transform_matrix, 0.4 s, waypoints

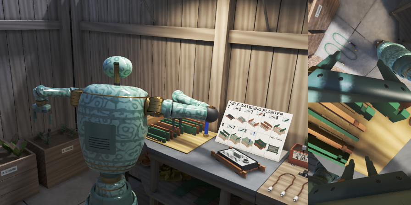R 369 -313 105, -1 -1 -100, 33 -94 1, 32. L 174 575 100, 0 0 -100, 0 -100 0, 110. Base. Camera -1385 -631 813, 92 25 -29, 27 -96 3
right matrix: 0.943 0.333 -0.010 0.369 0.333 -0.943 -0.013 -0.313 -0.014 0.009 -1.000 0.105; gripper: 0.032
left matrix: 1.000 0.000 -0.001 0.174 0.000 -1.000 0.000 0.575 -0.001 0.000 -1.000 0.100; gripper: 0.110
base: 0.000 0.000 0.000

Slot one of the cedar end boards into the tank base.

right matrix: 0.705 0.709 -0.005 0.399 0.709 -0.705 -0.014 -0.247 -0.013 0.006 -1.000 0.104
